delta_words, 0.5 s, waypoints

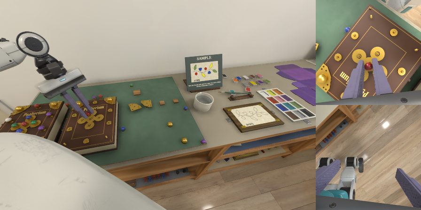R 385 186 -7, 0 100 0, 80 0 -60, 128. L -286 372 314, 25 95 -16, -54 0 -84, 18. Base. Head 27 46. Camera 481, 0 72 69, 100 0 0

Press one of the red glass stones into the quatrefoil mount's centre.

R right 0 L right 2 down 9 near 2 cw 1 close 18 B500500500
